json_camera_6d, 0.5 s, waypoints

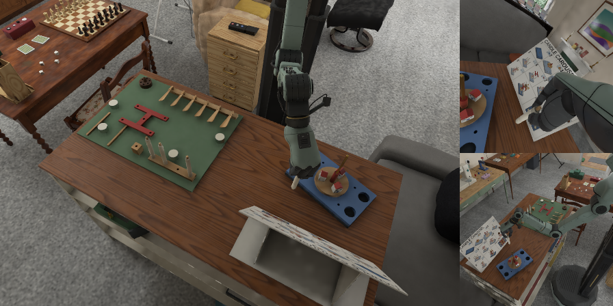R 215 55 894, -2 56 83, 20 81 -55, 3, tips 19 40 149, 21 70 150, 9 53 76, -13 51 68. Base. Camera 1851, 2 -57 -82
{"arm": {"position": [0.215, 0.055, 0.894], "rotation": [0.979, -0.157, 0.128, 0.201, 0.812, -0.548], "gripper": 0.003, "thumb": [0.019, 0.040, 0.149], "index": [0.021, 0.070, 0.150], "middle": [0.009, 0.053, 0.076], "ring": [-0.013, 0.051, 0.068]}, "base": [0.000, 0.000, 0.000]}

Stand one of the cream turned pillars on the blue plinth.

{"arm": {"position": [0.346, 0.093, 0.905], "rotation": [0.979, -0.158, 0.128, 0.202, 0.810, -0.551], "gripper": 0.000, "thumb": [0.020, 0.048, 0.147], "index": [0.023, 0.062, 0.148], "middle": [0.008, 0.053, 0.076], "ring": [-0.013, 0.051, 0.068]}, "base": [0.000, 0.000, 0.000]}
